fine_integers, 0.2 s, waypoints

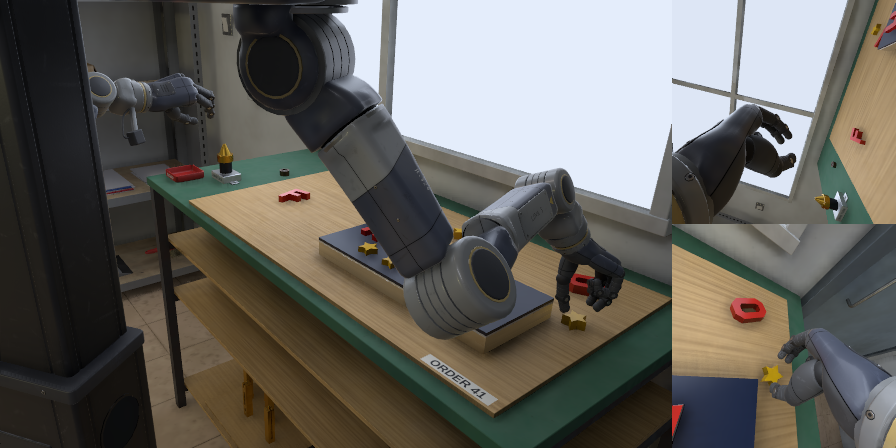R 401 -588 53, 0 0 -100, 52 -85 0, 40, tips 15 19 124, 24 74 125, 6 75 125, -10 40 66, -21 39 60. L 566 210 273, 82 0 -57, -36 78 -52, 22, tips 15 -28 124, 24 -65 126, 6 -65 125, -10 -40 66, -21 -39 60. Base. Camera -502 -443 533, 88 28 -39, 31 -95 1
40051,-58764,5322,-30239,-8491,-19,4028,1496,1915,12428,2359,7406,12543,648,7479,12525,-978,4009,6596,-2145,3913,5965,56553,20955,27258,-7315,20802,-3846,2181,1515,-2821,12437,2392,-6504,12570,643,-6501,12518,-1004,-3999,6608,-2145,-3946,5961,0,0,0

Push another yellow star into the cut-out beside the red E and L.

40019,-58732,5454,-30182,-8555,-3,4017,1511,1957,12435,2367,7351,12539,645,7485,12522,-987,4003,6576,-2134,3862,5987,56612,20977,27208,-7312,20880,-3775,2185,1514,-2831,12437,2390,-6509,12568,641,-6482,12515,-1008,-3991,6608,-2085,-3959,5901,2,-16,10
